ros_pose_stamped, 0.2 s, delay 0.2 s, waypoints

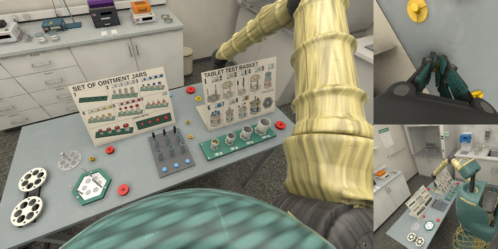R 830 -463 909, -1 0 -100, 80 -60 0, 10. Base. Head -20 51. Camera 122 -26 1601, 59 -21 -78, -34 -94 0
pose: {position: {x: 0.8302, y: -0.4627, z: 0.9095}, orientation: {x: -0.893, y: -0.449, z: 0.003, w: 0.001}}
gripper: {position: 0.0105}
base: {forward: 0.0000, left: 0.0000, turn_left: 0.000}
head: {pan: -0.343, tilt: 0.895}

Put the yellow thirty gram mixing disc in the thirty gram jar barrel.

pose: {position: {x: 0.8297, y: -0.4617, z: 0.9267}, orientation: {x: -0.893, y: -0.449, z: 0.002, w: 0.001}}
gripper: {position: 0.0000}
base: {forward: 0.0000, left: 0.0001, turn_left: 0.000}
head: {pan: -0.339, tilt: 0.896}
